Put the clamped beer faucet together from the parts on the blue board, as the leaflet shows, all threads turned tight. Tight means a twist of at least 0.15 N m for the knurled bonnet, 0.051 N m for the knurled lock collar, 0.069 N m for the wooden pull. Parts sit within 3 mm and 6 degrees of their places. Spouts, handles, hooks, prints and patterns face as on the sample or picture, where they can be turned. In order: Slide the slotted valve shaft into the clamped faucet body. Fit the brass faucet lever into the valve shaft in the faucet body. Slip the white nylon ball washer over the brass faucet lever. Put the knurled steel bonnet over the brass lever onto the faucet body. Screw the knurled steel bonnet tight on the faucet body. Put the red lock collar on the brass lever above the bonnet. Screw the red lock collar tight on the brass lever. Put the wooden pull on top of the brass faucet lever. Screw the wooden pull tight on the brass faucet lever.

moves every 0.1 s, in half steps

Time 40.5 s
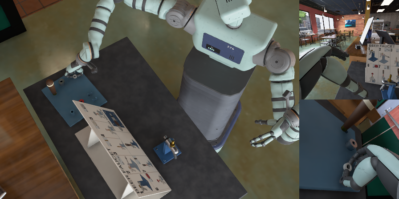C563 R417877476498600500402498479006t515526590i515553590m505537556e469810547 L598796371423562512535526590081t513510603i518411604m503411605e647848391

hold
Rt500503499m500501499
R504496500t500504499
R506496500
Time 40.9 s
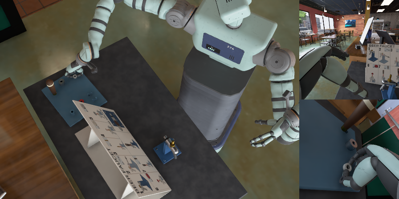C563 R417877476498600500402498479006t515526590i515553591m505537555e469810547 L598796371423562512535526590081t513510603i518411604m503411605e647848391

hold
R502496502
hold
R502494502
R504478502500498500500
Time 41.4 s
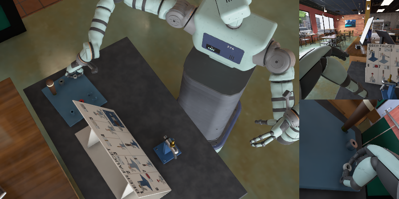C563 R418876476498600500402498479006t515526590i515553591m505537554e469809547 L598796371423562512535526590081t513510603i518411604m503411605e647848391

R510462497500492500500
R531452483500482500500
R552448468498474500500i501496498
R569448456498470500500
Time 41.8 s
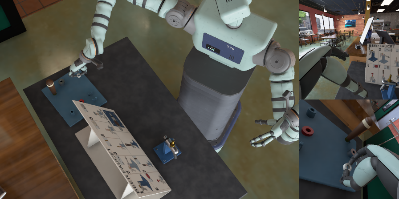C563 R425867471497600499406497465006t515526590i515553591m505537554e470801548 L598796371423562512535526590081t513510603i518411604m503411605e647848391

R578450448500468498500
R580452445500468498500
R580454443500468498500
R580454443498470500500
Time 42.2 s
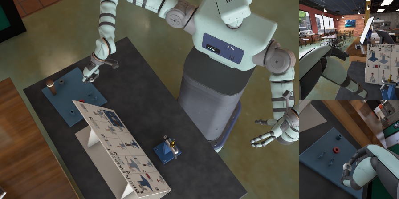C563 R442857458498600499417498444006t515526590i515553591m505537554e470799546 L598796371423562512535526590081t513510603i518411604m503411605e647848391

R578454442498470500500
R578456442500470498500
R577458440500472498500
R577460438498472500500
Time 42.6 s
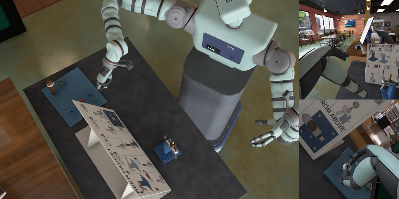C563 R459848445498600499432498427006t515526590i515553591m505537554e466807539 L598796371423562512535526590081t513510603i518411604m503411605e647848391

R579462437498472500500
R577462438500472498500
R577462436500472498500
R575462436498472500500
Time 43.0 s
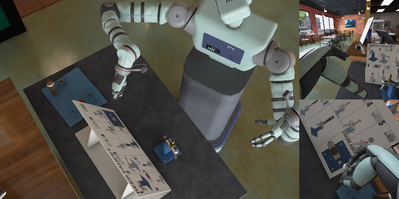C563 R476840431499600498449498414006t515526590i515553591m505537554e463813522 L598796371423562512535526590081t513510603i518411604m503411605e647848391

R575464436498472500500
R575466434500472498500
R575466434500472498500
R575468434498470500500
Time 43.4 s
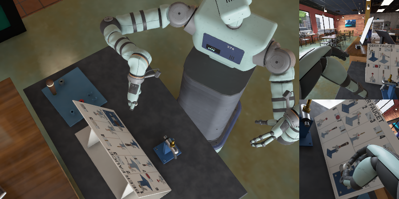C563 R492833416499600498468498405006t515526590i515553591m505537554e464815502 L598796371423562512535526590081t513510603i518411604m503411605e648848391

R573470432498470500500e527512408
R573472430498472498500e533512407
R573474430498472498500e539506411
R572480428498470500500
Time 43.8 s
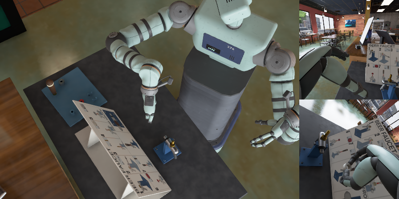C563 R508828400500600498490498400006t515526590i515553591m505537554e471815482 L598796370423562512535526590081t513510603i518411604m503411605e648848391

R572484428498470500500
R570492426498470500500
R566500428498468498500
R553516440498470498500
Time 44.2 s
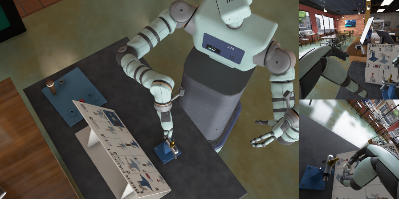C563 R524828383501600499514499401006t515526590i515553591m505537554e483816465 L598796370423562512535526590081t513510603i518411604m503411605e648848391

R538528453496474500500
R520532474496480498500
R505526492498486498500
R500514500
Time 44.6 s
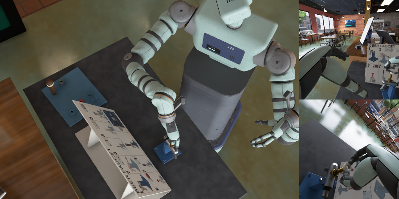C563 R528834378501600498528498404006t515526590i515553591m505537554e488821460 L598796370423562512535526590081t513510603i518411604m503411605e648848391

hold
hold
hold
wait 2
R496498504
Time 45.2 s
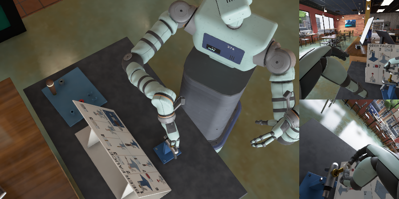C563 R528834378501600498528497404006t515526590i515553591m505537554e488821460 L598796370423562512535526590081t513510603i518411604m503411605e648848391

hold
R498496504
R498496504
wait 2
R500500500500500504500
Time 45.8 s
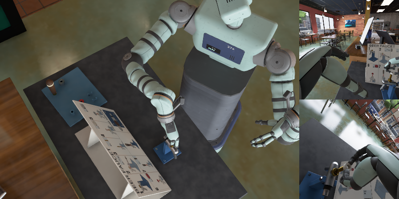C563 R528834378501600498528497404006t515526590i515553591m505537554e488821460 L598796370423562512535526590081t513510603i518411604m503411605e648848391

R502504498502500506500
R502506500
R502508502
R500510504
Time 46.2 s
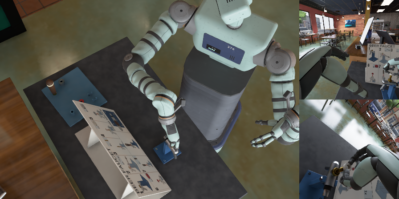C563 R528836377499600499528499404006t515526590i515553591m505537554e489821459 L598796370423562512535526590081t513510603i518411604m503411605e648848391

R500510504
R500516502
R500520502
R498522504e504524502
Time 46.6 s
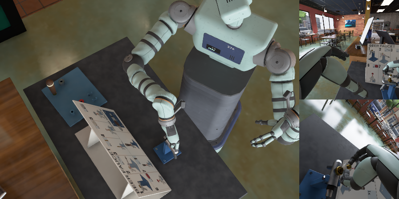C563 R528840377499600499528499404006t515526590i515553591m505537554e489824460 L598796370423562512535526590081t513510603i518411604m503411605e648848391

R498520504
R498516504
R500508502
R500502502
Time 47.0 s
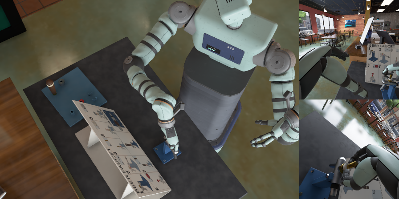C563 R528845377499600499528499404006t515526590i515553591m505537554e489827461 L598796370423562512535526590081t513510603i518411604m503411605e648848391

hold
hold
Rt500502500i500497499
Rt500501500i500499500
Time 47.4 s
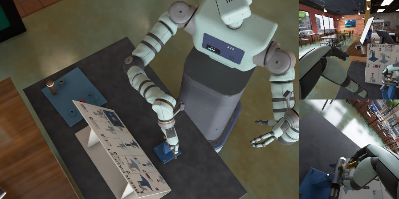C563 R528845377499600499528499404006t515526591i515553591m505537554e489828461 L598796370423562512535526590081t513510603i518411604m503411605e648848391

Rt500499500i500501500
hold
R500496504500498500500t500498500i500502500
R500494504t500497500i500503500
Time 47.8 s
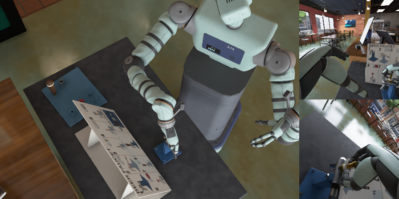C563 R528845377499600499529499404009t515524591i515555592m505537554e489828461 L598796370423562512535526590081t513510603i518411604m503411605e648848391

R500480504t499494500i499506500m500500501
R500464504m500499504
R500454502m500499506
R500456502500502500500m500499506
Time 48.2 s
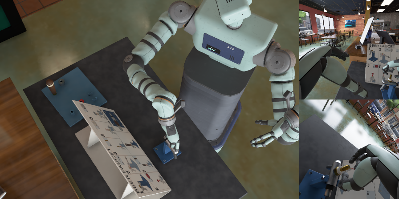C563 R528837377499600499528499404016t514519591i514560592m505536559e489824460 L598796370423562512535526590081t513510603i518411604m503411605e648848391

R498470504m500500504
R498488504
hold
Rm500500501
hold
Rt501498503i500503505m500500504
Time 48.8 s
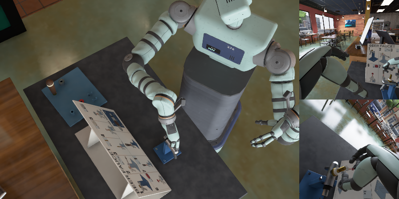C563 R528835377499600499528499404017t514519591i514560592m505536562e489821459 L598796370423562512535526590081t513510603i518411604m503411605e648848391

Rt501491510i501512511m499503518
Rt501479514i501522513m499521536
Rt501475510i503524507m500541537
Rt499480503i505514502m501549524
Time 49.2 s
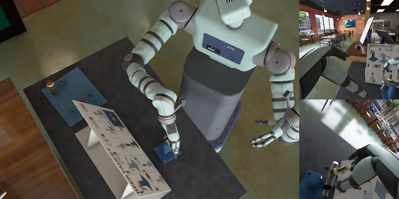C563 R528835377499600499528499404054t515501605i515582605m504552597e489821459 L598796370423562512535526590081t513510603i518411604m503411605e648848391

Rt498490499i505507499m501536509
Rt498495499m501519501
hold
hold
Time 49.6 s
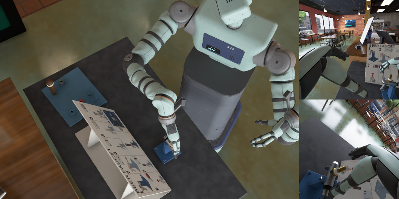C563 R528835377499600499528499404080t513490603i520589604m505589605e489821459 L598796370423562512535526590081t513510603i518411604m503411605e648848391

R497482508500506500500t500509501i500491501m500494500
R489470517500514500500t500515501i500485501m500488500
R471466538500522500500t500515501i500485501m500488500
R453470560500528500500t500512500i500488500m500488500
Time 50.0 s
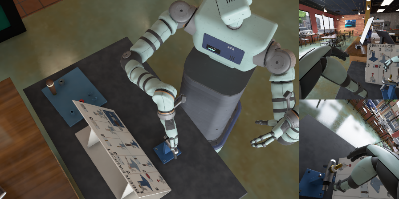C563 R525831381499600499518499402062t513502605i520575605m505579605e486818462 L598796370423562512535526590081t513510603i518411604m503411605e648848391

R440482573500530500500t500511500i500489500m500488500
R432492580500530500500t500506500i500496500m500488500
R426500580500532498500t500505500i500495500m500495500e450500574
R424506576502530500500t499500500i500499500m500500499
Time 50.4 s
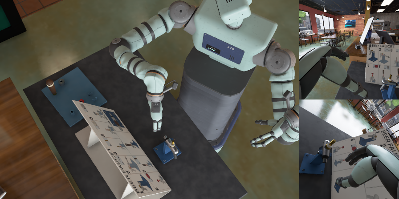C563 R510829397499600498495498400042t513511605i520567605m505567605e473816477 L598796371423562512535526590081t513510603i518411604m503411605e648848391

R424510574502528500500t500504500i500497500m500499500
R424512574502530500500t500501500i500499500m500498500
R422514573502530500500t500502500i500498500m500498500
R421516571502528500500t500506499i500496499m500496499e477502584
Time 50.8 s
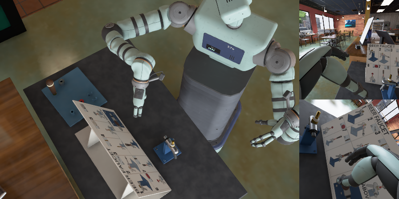C563 R494832413499600499473499404039t513513605i520565605m505566605e465815496 L598796371423562512535526590081t513510603i518411604m503411605e647848391

R421518569502528500500t500501500i501500500m500499500
R419518565502528500500i500501500
R419518563500528500500
R419520563500528500500t500498500i500501500
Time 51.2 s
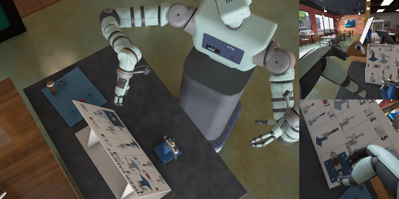C563 R476837427500600499453499412036t513515605i520564605m505565605e462814516 L598796371423562512535526590081t513510603i518411604m503411605e648848391

R419522561502528500500
R418524559502528500500e507488564
R416524557500528502500e509492561
R416524557500528502500
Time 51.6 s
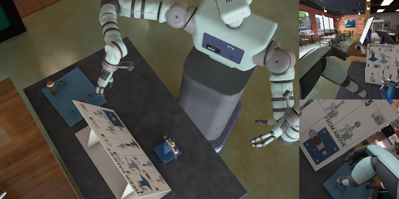C563 R457842440500600499435499424038t513514605i520565605m505565605e464810531 L598796371423562512535526590081t513510603i518411604m503411605e647848391

R416526555500528500500
R414526551500528500500
R414526549500528500500
R416528549500528502500
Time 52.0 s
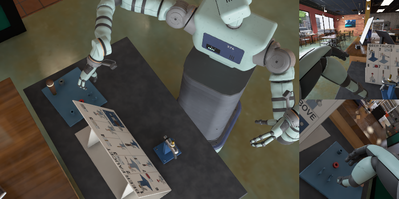C563 R438849451500600499421500439038t513514605i520565605m505565605e466807540 L598796371423562512535526590081t513510603i518411604m503411605e647848391

R415530547500530502500
R413530543500530500500
R413532541502530500500
R415534539500530502500
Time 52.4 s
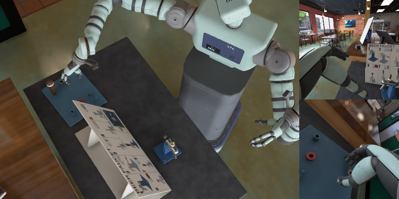C563 R418856460501600500409500458038t513514605i520565605m505565605e466809541 L598796371423562512535526590081t513510603i518411604m503411605e647848391

R422536532500530502500
R434534525500528502500
R457526515500522502500
R481518508500516502500
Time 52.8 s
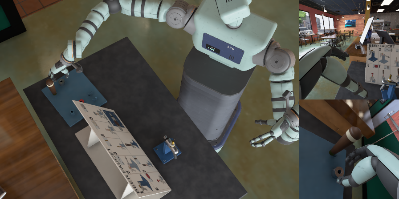C563 R403864466500600499403500477038t513514605i520565605m505565605e465816536 L598796371423562512535526590081t513510603i518411604m503411605e647848391

R496506500
hold
hold
R504498500500500500500
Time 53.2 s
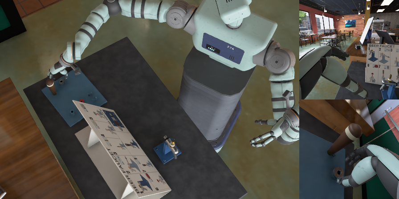C563 R402865466500600499402500481038t513514605i520565605m505565605e465817535 L598796371423562512535526590081t513510603i518411604m503411605e647848391

R502500500
R504514502
R506528504502500500500
R504530504
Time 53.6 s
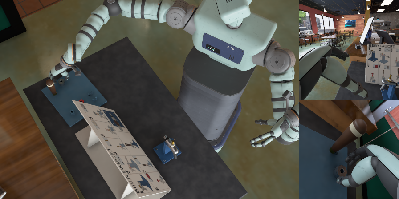C563 R403869466500600500402500481038t513514605i520565605m505565605e465819535 L598796371423562512535526590081t513510603i518411604m503411605e647848391

R502522502t500503500i500497500m500497500
R502510500t500505500i500492500m500492500
Rt500505500i500495500m500495500
Rt500505500i500495500m500495500
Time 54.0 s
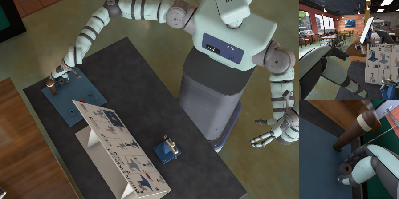C563 R403873466500600500402500481029t513517605i520559605m505559605e465821535 L598796371423562512535526590081t513510603i518411604m503411605e647848391

R502496502t500504500i500496500m500496500
Rt500504500i500496500m500496500
Rt500501500i500499500m500499500
Rt501508498i499497499m500498499
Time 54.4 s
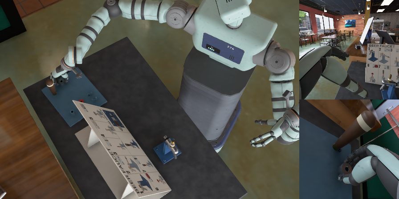C563 R403872467500600500402500481025t513519605i520557606m505557605e465821535 L598796371423562512535526590081t513510603i518411604m503411605e647848391

Rt501515496i499494498m500495498
Rt501518495i499492498m500493497
Rm500492497
Rt501517496i499490498m499491497
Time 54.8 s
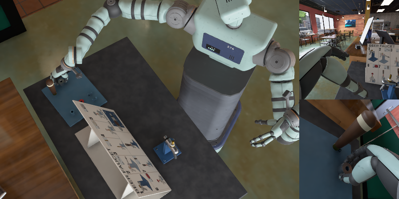C563 R403873466500600500402500481022t513522604i520556605m506556605e465821535 L598796371423562512535526590081t513510603i518411604m503411605e647848391

Rt502517495
R506496500
hold
hold
hold
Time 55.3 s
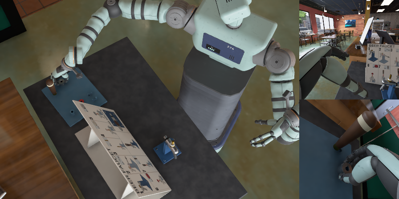C563 R403872466500600500402500481021t513522604i521556606m505556605e465821535 L598796371423562512535526590081t513510603i518411604m503411605e647848391

R504478500500496500500
R510460499500492500500
R529454490500482500500
R549454482500472500500
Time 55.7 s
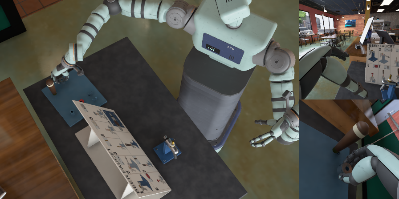C563 R406866465500600500404500474022t513522604i521556606m505556605e465817537 L598796371423562512535526590081t513510603i518411604m503411605e647848391

R566452473500466500500
R579450464500462500500
R585452459498462500500
R587452455498464498500
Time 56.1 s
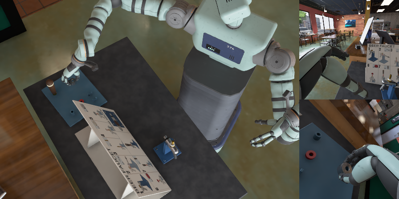C563 R421857458499600500414499449021t513522604i521556606m505556605e466810541 L598796371423562512535526590081t513510603i518411604m503411605e647848391

R589452453500464498500
R589454453500464498500
R588456451500464498500
R588456449498464500500
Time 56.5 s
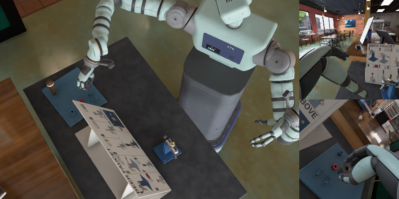C563 R440848447500600500431500428021t513522604i521556606m505556605e466808538 L598796371423562512535526590081t513510603i518411604m503411605e647848391

R588456449498464500500
R588456447500464498500
R588458445500466498500
R586460445500466500500
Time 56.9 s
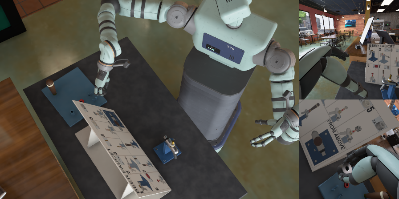C563 R459839435500600500452500412021t513522604i521556606m505556605e463811529 L598796371423562512535526590081t513510603i518411604m503411605e647848391

R584462445498464500500
R584462443498466498500
R584464443500466498500
R584466441500466500500e505514413
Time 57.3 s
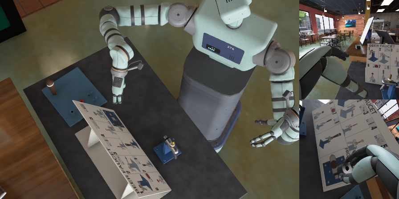C563 R477831422500600500477500403021t513522604i521556606m505556605e463813512 L598796371423562512535526590081t513510603i518411604m503411605e647848391

R583468439498466500500e513512407
R583468439498466498500t500517495i498490496e519506408
R583470439500466498500e525502408
R581472437498464500500
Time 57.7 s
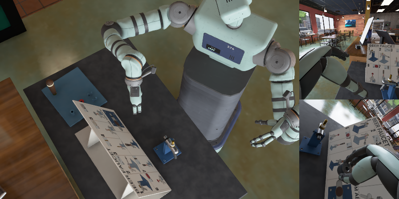C563 R496825409500600500503500400021t512522604i520556605m505556605e466813492 L598796371423562512535526590081t513510603i518411604m503411605e647848391

R581476435498464500500
R579480435498464498500
R579484433498464498500
R577490434498464500500
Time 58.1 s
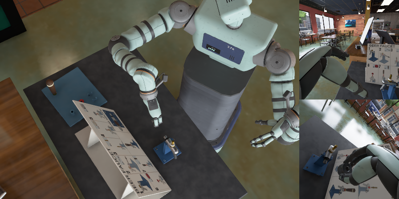C563 R513821393501600500530500405021t512522604i520556605m505556605e476812473 L598796370423562512535526590081t513510603i518411604m503411605e648848391

R571502436498464500500
R563514441498466498500
R546526454498468498500e554526450
R530532470498474500500t503517495i498491498m501492497
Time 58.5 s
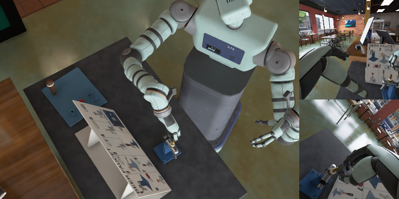C563 R527824380501600500554499416021t512522604i520556605m505556605e488814459 L598796370423562512535526590081t513510603i518411604m503411605e648848391

R513530487498482500500
R504524498498488498500
R498512502
hold
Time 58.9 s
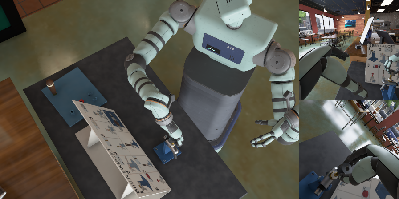C563 R529830378501600499563498422022t513521604i520556605m506556605e491818457 L598796370423562512535526590081t513510603i518411604m503411605e648848391

hold
hold
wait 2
R496498504
hold
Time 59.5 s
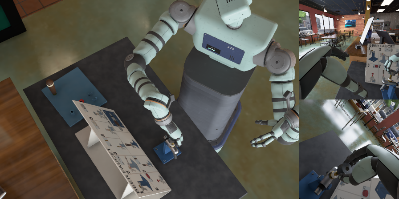C563 R529830378501600499562498422022t513521604i520556605m506556605e491818457 L598796370423562512535526590081t513510603i518411604m503411605e648848391

hold
hold
R498504502
R498512500500498502500
R500518500
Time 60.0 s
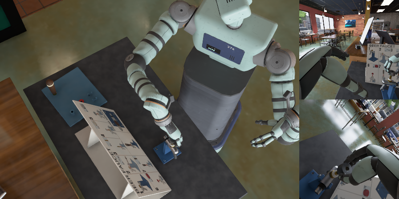C563 R528832378501600499563499422022t513521604i520556605m506556605e491819457 L598796370423562512535526590081t513510603i518411604m503411605e648848391

R500518502500500500500
R500514502
R498512502
R498514504
